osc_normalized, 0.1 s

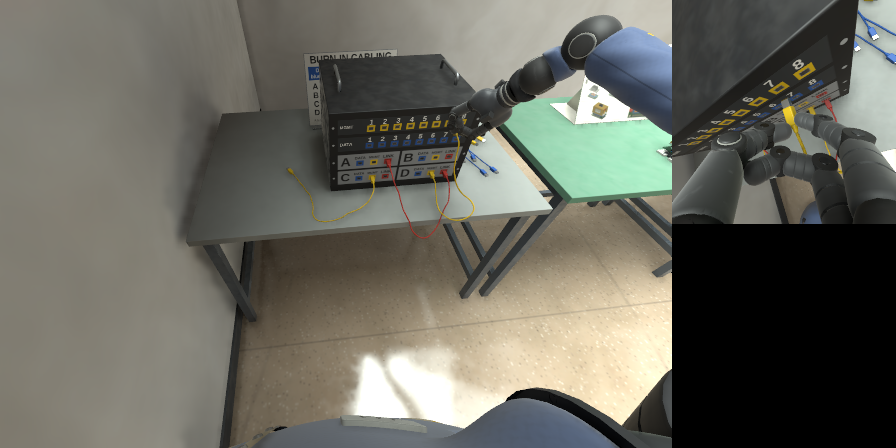R 871 -479 1075, 53 26 -81, -40 -77 -50, 0, tips 0 -2 171, 15 22 176, -15 -24 120. Base. Head -7 49. Camera 133 -19 1563, 64 -8 -76, -13 -99 -1

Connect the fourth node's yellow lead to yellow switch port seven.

[0.003, -0.001, 0.007, 0.049, 0.029, 0.029, 1.00, 0.000, 0.000, 0.000, 0.000, 0.000, 0.000, 0.000, 0.000, 0.000, 0.000, 0.000, 0.000, 0.000, 0.000]
